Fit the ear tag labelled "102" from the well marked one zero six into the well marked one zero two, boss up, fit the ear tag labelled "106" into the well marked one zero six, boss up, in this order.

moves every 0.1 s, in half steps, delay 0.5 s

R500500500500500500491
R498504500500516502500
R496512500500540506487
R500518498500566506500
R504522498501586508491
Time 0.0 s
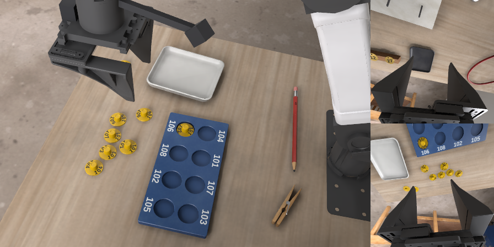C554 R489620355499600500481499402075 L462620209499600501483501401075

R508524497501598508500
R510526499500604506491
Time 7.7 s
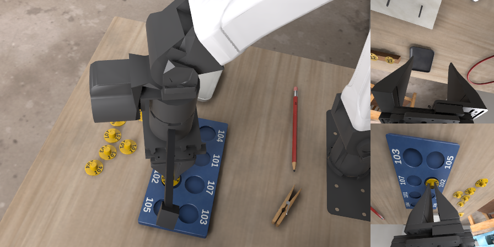C554 R502645329496598521401499483010 L462620209499600501483501401075

R502504496502498498500
R504508498
R504512500502500496500
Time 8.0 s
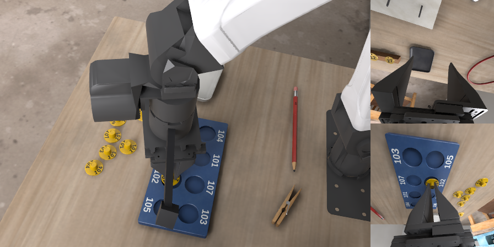C554 R502645329496598521401499483010 L462620209499600501483501401075

R502514500502500496500
R500514500
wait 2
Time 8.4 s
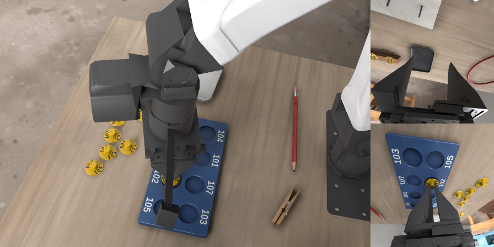C554 R502645328496598521402499483010 L462620209499600501483501401075

hold
R498506500502500500510
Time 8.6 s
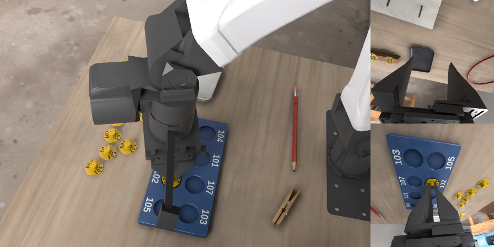C554 R502646328497598521402500482010 L462620209499600501483501401075

R498506500502500500506
hold
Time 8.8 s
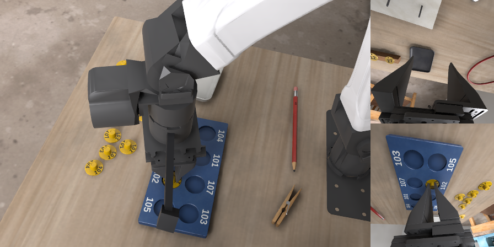C554 R502646328498598521402502482010 L462620209499600501483501401075

hold
R496496500500502502500
R496482500498502506500
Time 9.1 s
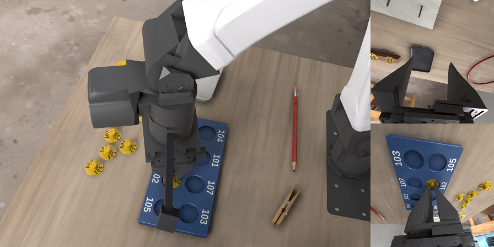C554 R502647328498598521402502482010 L462620209499600501483501401075

R496464504496502506500
R499446508492502505500
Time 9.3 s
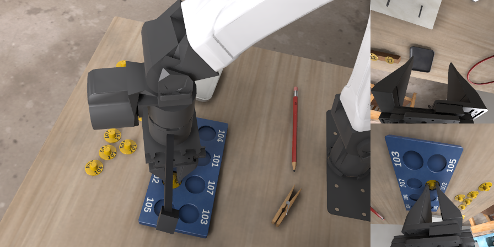C554 R502647328498598521402502482016 L462620209499600501483501401075

R494444528488508499506
R488454561481518493500
R476470590479526491500
R465482607476532494500
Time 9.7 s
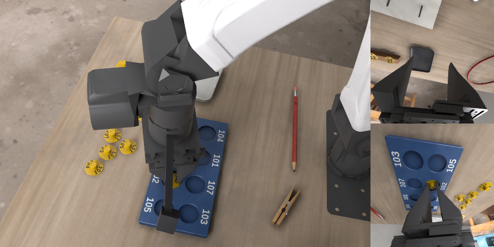C554 R502647328498598521402502482016 L462620209499600501483501401075

R457494609476532498500
R451502604478530502500
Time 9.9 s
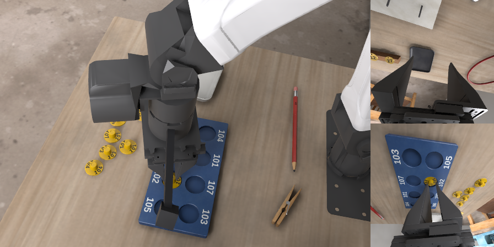C554 R501643329495598520401498483016 L462620209499600501483501401075

R458514585482524503500
R474526560486516501500
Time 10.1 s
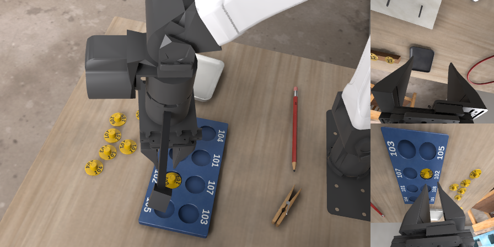C554 R499639333494598518401497488022 L462620209499600501483501401075

R489532537488510499500
R495530518492504499500
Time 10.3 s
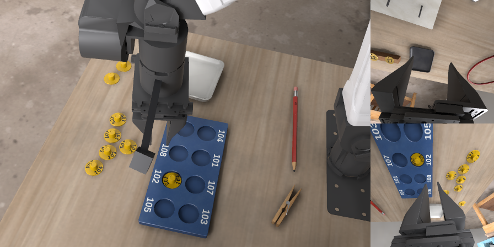C554 R496637342497599514400497498022 L462620209499600501483501401075

R497520508494500498500
hold
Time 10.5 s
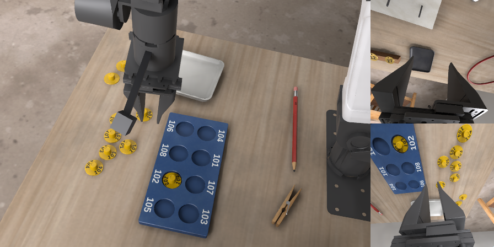C554 R493637351498600509400497508022 L462620209499600501483501401075

hold
R496502498498498502500
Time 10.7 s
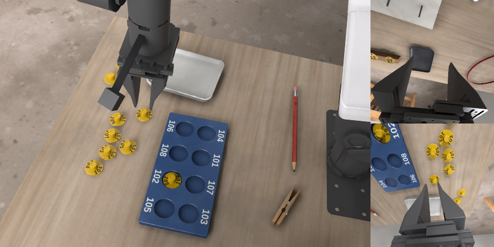C554 R490639357498600506401497515022 L462620209499600501483501401075

hold
hold
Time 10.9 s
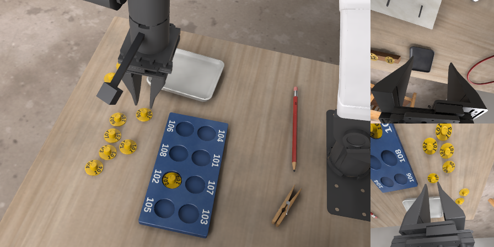C554 R491641360500600503402499517022 L462620209499600501483501401075

R490512503502502504500
R486520507502504506500
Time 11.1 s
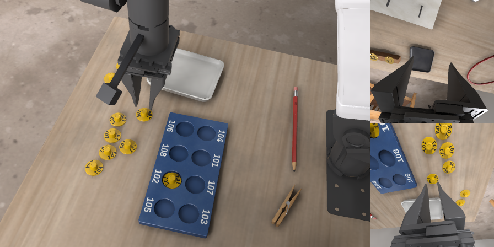C554 R490642360500600502402500518022 L462620209499600501483501401075

R489530509504508504500
R493532509
R496528506504508502500
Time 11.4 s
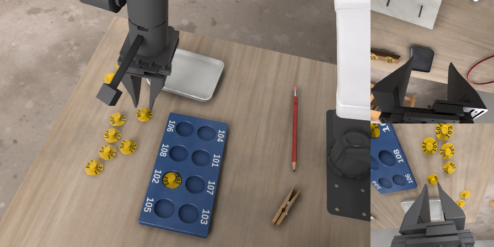C554 R490642360500600502402500517022 L462620209499600501483501401075

R496522506
R496514506
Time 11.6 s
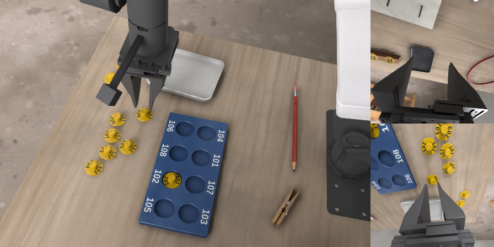C554 R490643360500600502402500517022 L462620209499600501483501401075

hold
hold
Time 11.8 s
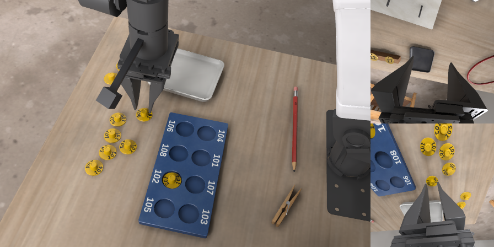C554 R490645360500600503402499518022 L462620209499600501483501401075

R496504504500502500500
hold
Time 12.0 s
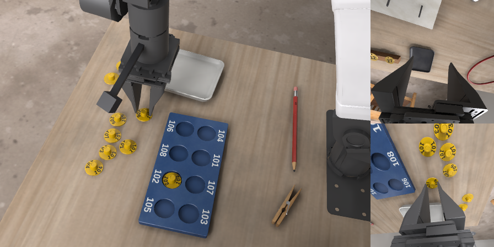C554 R490647360500600503402499520022 L462620209499600501483501401075

hold
R496500502500502500478
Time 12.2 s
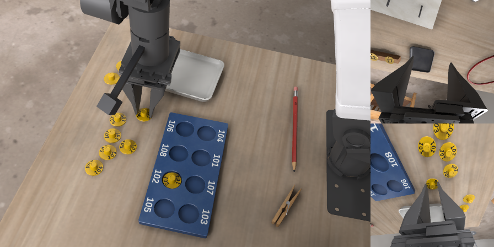C554 R490648360500600503402499520022 L462620209499600501483501401075

hold
hold
hold
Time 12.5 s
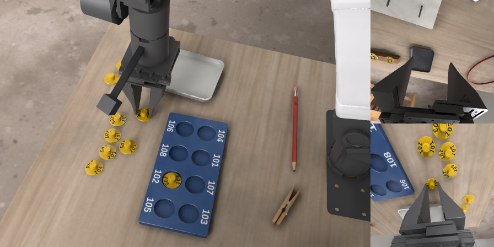C554 R490648361499600504402499520022 L462620209499600501483501401075

hold
R500490500502502502500
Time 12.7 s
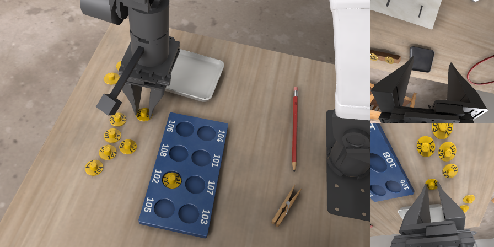C554 R490648361500600503402499521022 L462620209499600501483501401075

R500476500502502504500
R504458500502498504500
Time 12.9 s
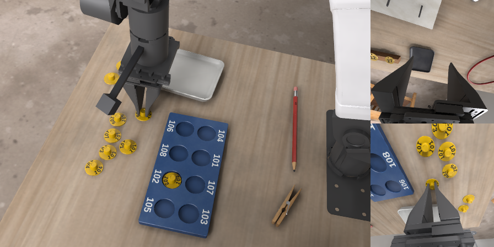C554 R490648361500600503402499521010 L462620209499600501483501401075

R514448497502496502500
R537452485500492498500
R564464474500490496500
R582482466500488494500
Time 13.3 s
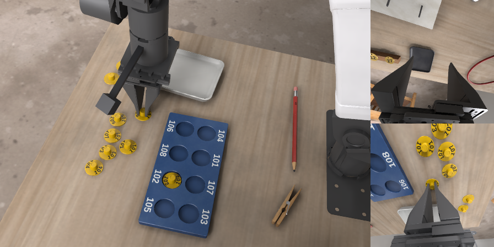C554 R490648361500600503402499521010 L462620209499600501483501401075

R584494466500486494500
R570504471500488496500
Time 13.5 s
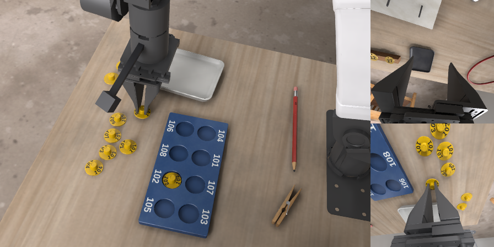C554 R489646361498600504402497521010 L462620209499600501483501401075

R555512478500488498500
R541520485
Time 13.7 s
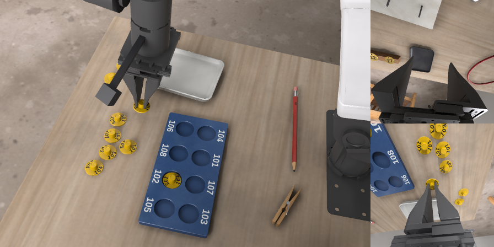C554 R490642360496600505402495520010 L462620209499600501483501401075

R527524490500494500500
R514522495500496500500
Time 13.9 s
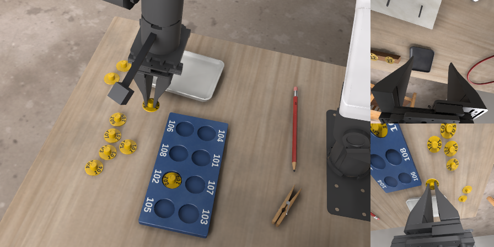C554 R495640358496600505402496518010 L462620209499600501483501401075

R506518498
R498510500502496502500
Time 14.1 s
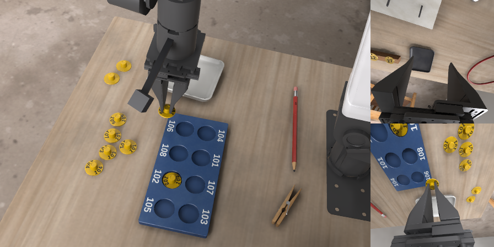C554 R501640355498600504401497515010 L462620209499600501483501401075

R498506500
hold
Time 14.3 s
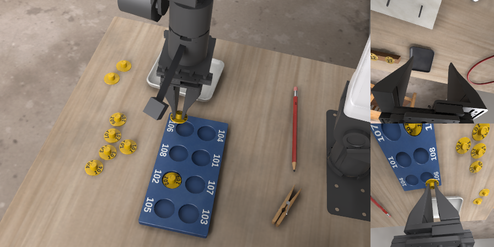C554 R506641353499600503401499513010 L462620209499600501483501401075

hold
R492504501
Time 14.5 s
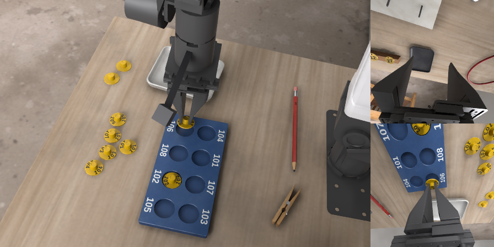C554 R508643353501600503401500513010 L462620209499600501483501401075

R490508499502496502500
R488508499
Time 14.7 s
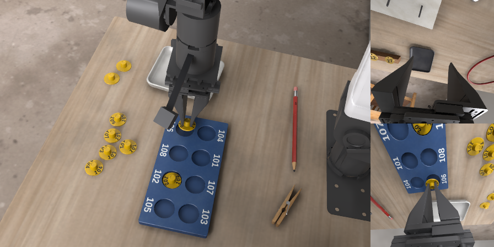C554 R508644353501600503401500512010 L462620209499600501483501401075

hold
hold
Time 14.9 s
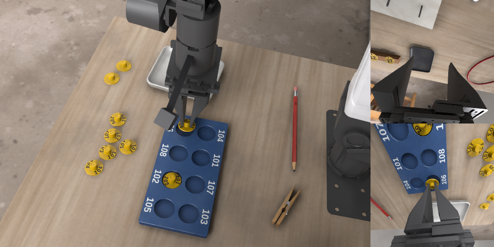C554 R508644352500600503401500512010 L462620209499600501483501401075

hold
hold
R496500504
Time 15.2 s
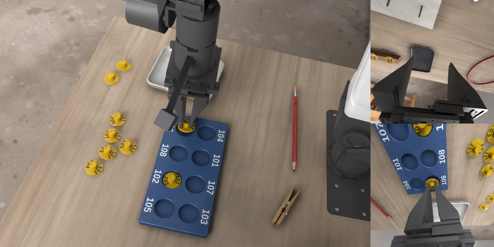C554 R508644352501600503401500511010 L462620209499600501483501401075

hold
hold
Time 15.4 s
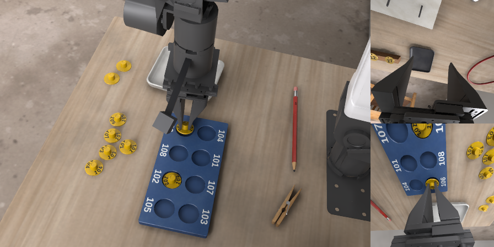C554 R507645352500600503401500511010 L462620209499600501483501401075

R496500506500500502500
R497500510500502502500
